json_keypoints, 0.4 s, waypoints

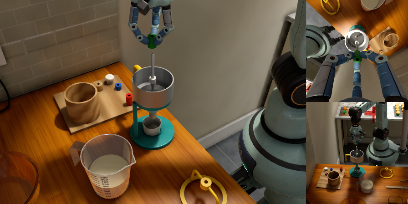R 361 -23 332, 0 1 -100, 70 -72 -1, 15, tips 0 -14 146, 14 8 146, -14 8 146. Base. Camera 410 620 713, -6 -74 -67, -100 7 0
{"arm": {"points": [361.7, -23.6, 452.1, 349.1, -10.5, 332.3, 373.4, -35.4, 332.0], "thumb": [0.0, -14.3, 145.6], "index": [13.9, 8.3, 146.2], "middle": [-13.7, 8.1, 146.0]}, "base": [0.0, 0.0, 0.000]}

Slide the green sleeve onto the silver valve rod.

{"arm": {"points": [360.8, -22.2, 390.9, 353.1, -14.3, 271.0, 367.3, -28.8, 270.9], "thumb": [0.0, 4.8, 134.3], "index": [-11.6, -6.5, 127.7], "middle": [11.7, -6.7, 128.3]}}
